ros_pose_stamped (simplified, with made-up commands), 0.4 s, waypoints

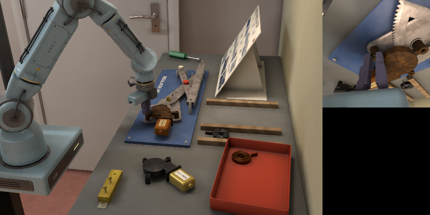R 431 255 52, 1 0 -100, 47 88 0, 8. Base. Camera 768 -1006 727, -19 87 -46, 98 20 -4
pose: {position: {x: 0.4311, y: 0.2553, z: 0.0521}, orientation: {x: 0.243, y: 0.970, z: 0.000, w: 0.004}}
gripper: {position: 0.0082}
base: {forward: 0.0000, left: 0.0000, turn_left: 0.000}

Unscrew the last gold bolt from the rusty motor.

pose: {position: {x: 0.4280, y: 0.2524, z: 0.0511}, orientation: {x: -0.100, y: 0.995, z: -0.001, w: 0.002}}
gripper: {position: 0.0000}
